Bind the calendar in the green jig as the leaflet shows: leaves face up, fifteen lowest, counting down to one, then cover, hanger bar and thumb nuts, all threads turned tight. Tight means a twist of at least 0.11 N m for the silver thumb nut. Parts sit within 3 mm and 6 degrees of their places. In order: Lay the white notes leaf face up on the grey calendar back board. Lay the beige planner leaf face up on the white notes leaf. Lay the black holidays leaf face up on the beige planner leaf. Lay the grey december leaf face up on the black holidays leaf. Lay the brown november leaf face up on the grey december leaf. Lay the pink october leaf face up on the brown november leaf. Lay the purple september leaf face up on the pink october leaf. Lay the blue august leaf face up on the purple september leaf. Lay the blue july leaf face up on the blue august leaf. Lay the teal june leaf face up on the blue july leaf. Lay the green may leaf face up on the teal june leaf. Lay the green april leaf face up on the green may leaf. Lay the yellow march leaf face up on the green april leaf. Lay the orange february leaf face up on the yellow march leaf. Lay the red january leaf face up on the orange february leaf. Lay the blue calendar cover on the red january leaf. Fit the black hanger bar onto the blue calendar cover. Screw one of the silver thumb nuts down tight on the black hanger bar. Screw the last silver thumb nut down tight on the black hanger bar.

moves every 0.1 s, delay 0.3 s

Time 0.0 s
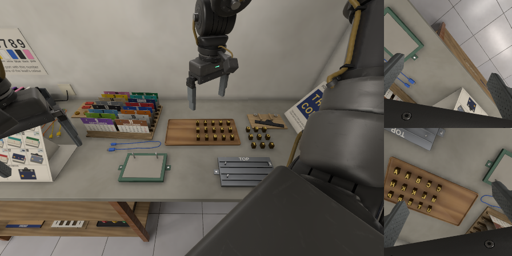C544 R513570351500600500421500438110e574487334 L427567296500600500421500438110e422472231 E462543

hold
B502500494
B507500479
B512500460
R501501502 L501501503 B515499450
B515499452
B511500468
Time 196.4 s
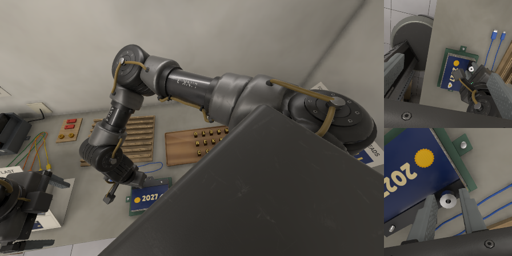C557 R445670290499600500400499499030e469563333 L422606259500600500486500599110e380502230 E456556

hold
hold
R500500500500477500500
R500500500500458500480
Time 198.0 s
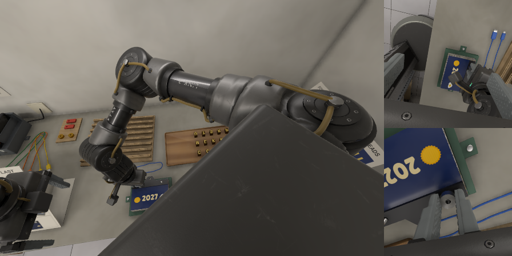C557 R445670290500600500403500524019e470567334 L422606259500600500486500599110e380502229 E456556

R500500499500561500500
R500500500500561500500
R501500500500561500500e502503501
R501500500500562501500
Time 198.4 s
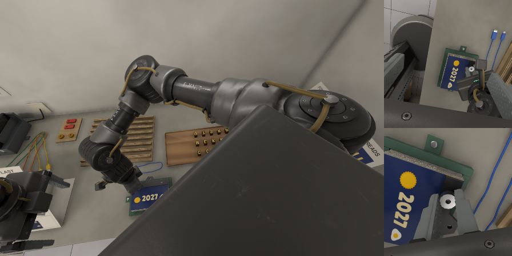C557 R445670290500600500451500587019e473573336 L422606259500600500486500599110e380502229 E456556

R501500500500561500500e499497500
R500500500500561500500e500500500
R500500500500561500500e500500500
R500500500500561500500e500500500
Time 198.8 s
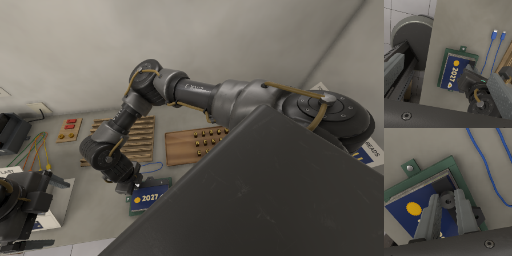C557 R445670291500600500532500595019e475575336 L422607259500600500486500599110e380502230 E456556

R500500500500562500500e500501500
R500500499500561500500e498497499
R500500499500562500500
R500500499500561500500e500499500
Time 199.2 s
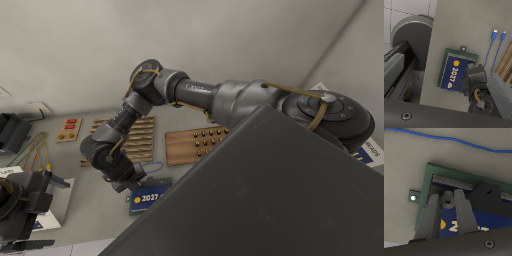C557 R445670291500600500591500541019e474575336 L421606259500600500486500599110e380502229 E456556

R500500500500561500500e502503501
R500500500500561500500e499498500
R500500500500562500500e501501501
R500500500500561500500e499498500
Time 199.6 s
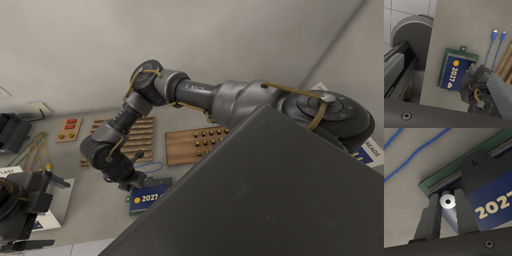C557 R445670290500600500592500461019e474575336 L422607259500600500486500599110e380502230 E456556

R500500500500561500500e500500500
R500500500500561500500
R500500500500562500500e505510501
R500500500500558500511
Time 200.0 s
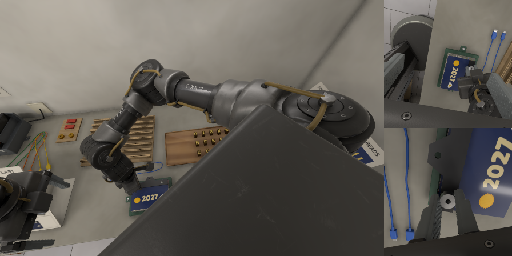C557 R445670290500600500533500406019e474575336 L422606259500600500486500599110e380502230 E456556

R500500500500538500500
R501500500500516500500
hold
R500500500500496500500
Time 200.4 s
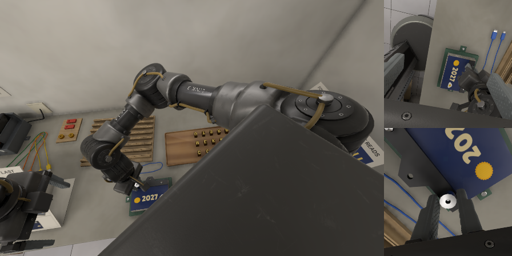C557 R445670290500600500462500408030e476579337 L422607259500600500486500599110e380502230 E456556

R500500500500477500500
R500500500500456500500
R500500500500442500500e493485499
R500499500500439500500
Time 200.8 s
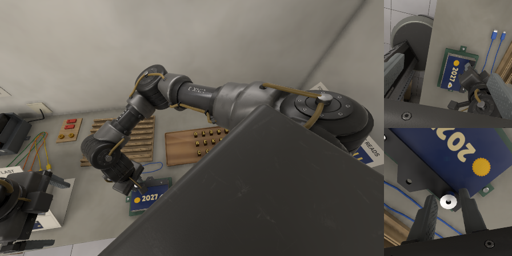C557 R445670290500600500469500405030e476579337 L422607259500600500486500599110e380502230 E456556

R500499500500439500500
R500500500500439500500e492484497
R500500500500439500500
R500500500500439500500
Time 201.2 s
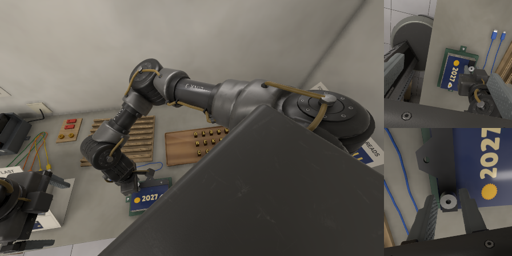C557 R445670291500600500547500412030e474573336 L422607259500600500486500599110e380502230 E456556

R500499499500438500500
R500500500500439500500e491483493
R500500500500439500500
R500500501500439500500e496494496
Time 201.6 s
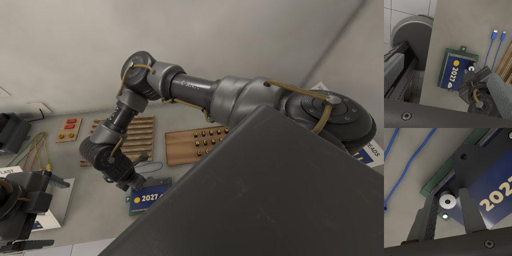C557 R445670290500600500597500475030e471567334 L422606259500600500486500599110e380502229 E456556

R500500500500439500500
R500499500500439500500e501502501
R500499500500439500500e502503502
R501500500500439500500
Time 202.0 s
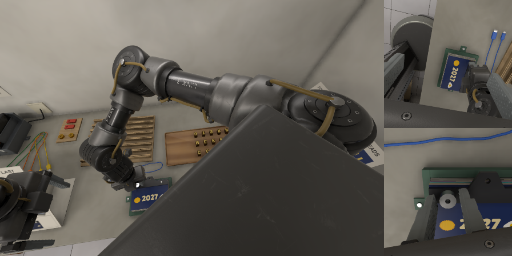C557 R445670291500600500584500554030e469564333 L422607259500600500486500599110e380502230 E456556

R500500500500439500500e500500500
R500500499500439500500e500500500
R500500499500439500500e501502501
R501500500500439500500e500499500
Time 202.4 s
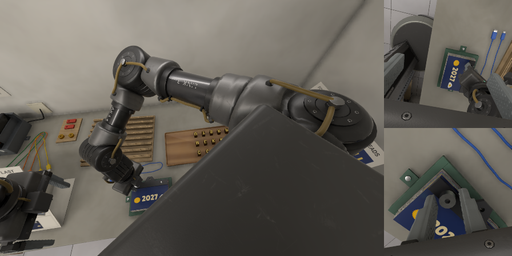C557 R445670290500600500517500598030e468564333 L421606259500600500486500599110e380502229 E456556

R501500500500438500500e500500500
R500500500500438500500e500499500
R500500500500438500500e501502501
R500500500500439500500
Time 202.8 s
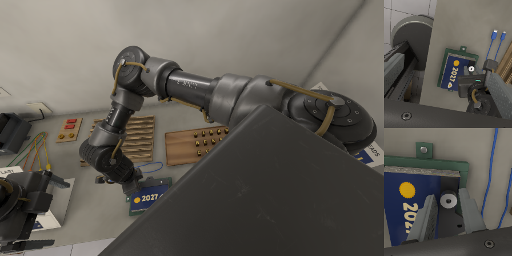C557 R445670290500600500440500580030e468564333 L422607259500600500486500599110e380502230 E456556

R500500500500439500500e500500500
R500499500500439500500e500499500
R500499500500439500500
R501500501500442500500
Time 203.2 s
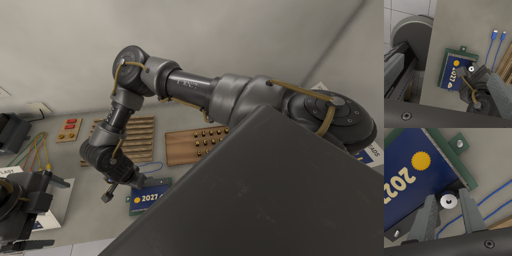C557 R445670290500600500400500509030e468563333 L422606259500600500486500599110e380502230 E456556

R500500500500461500500
hold
hold
hold
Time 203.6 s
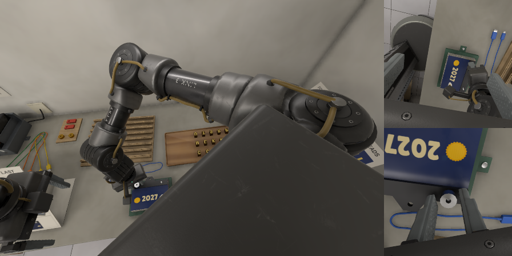C557 R445670290499600500420499440030e467561332 L422607259500600500486500599110e380502230 E456556

R501500501500500500480
hold
hold
hold
hold
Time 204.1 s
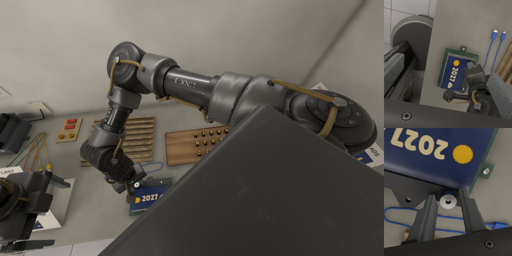C557 R445670290499600500421500438030e467561332 L422607259500600500486500599110e380502230 E456556

hold
hold
hold
R500500500500504500500
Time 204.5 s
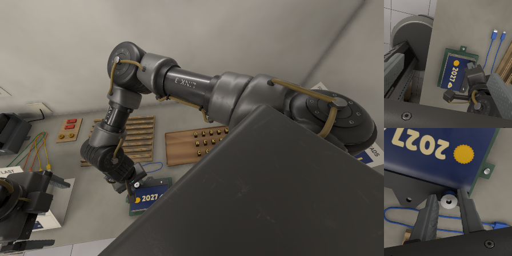C557 R445670290499600500421500438020e467561332 L422607259500600500486500599110e380502230 E456556

R500500500500523500500
R500500500500544500500
R500500500500558500500
R500500499500561500500
